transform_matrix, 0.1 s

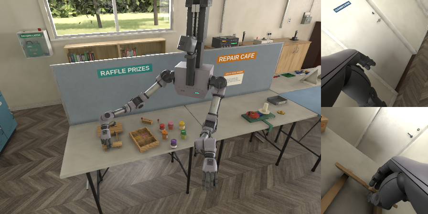R 592 -497 788, 16 13 -98, 76 62 21, 14, tips 15 33 124, 22 62 126, 5 63 125, -11 40 65, -27 38 58. L 715 292 891, 41 16 -90, -90 -7 -42, 96, tips 15 12 123, 26 -105 124, 5 -106 125, -16 -106 122, -40 -102 103. Base. Camera 1428 348 1789, -78 -36 -50, -41 91 -2
right matrix: -0.630 0.759 0.163 0.592 0.776 0.617 0.129 -0.497 -0.003 0.208 -0.978 0.788; gripper: 0.014; thumb: 0.015 0.033 0.124; index: 0.022 0.062 0.126; middle: 0.005 0.063 0.125; ring: -0.011 0.040 0.065; little: -0.027 0.038 0.058
left matrix: 0.135 -0.902 0.410 0.715 -0.984 -0.074 0.161 0.292 -0.115 -0.425 -0.898 0.891; gripper: 0.096; thumb: 0.015 0.012 0.123; index: 0.026 -0.105 0.124; middle: 0.005 -0.106 0.125; ring: -0.016 -0.106 0.122; little: -0.040 -0.102 0.103
base: 0.000 0.000 0.000

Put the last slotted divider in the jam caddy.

right matrix: -0.630 0.759 0.163 0.593 0.777 0.617 0.129 -0.497 -0.003 0.208 -0.978 0.794; gripper: 0.007; thumb: 0.015 0.036 0.125; index: 0.021 0.056 0.126; middle: 0.005 0.060 0.126; ring: -0.011 0.040 0.066; little: -0.027 0.038 0.059
